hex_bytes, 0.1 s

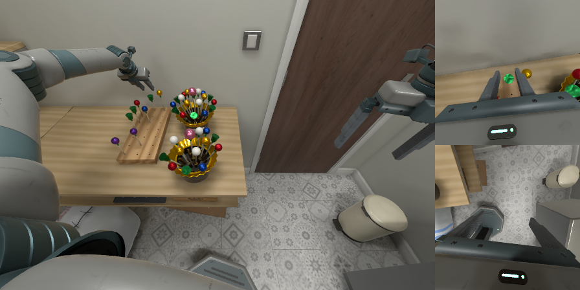R 395 318 273, 0 100 0, 96 0 -28, 128. L -388 450 826, 1 81 59, 100 0 -2, 43. Base. Camera 644, 0 75 67, 100 0 0

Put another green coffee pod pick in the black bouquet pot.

8008008008008008000007B37FD870800800800AAB800800800
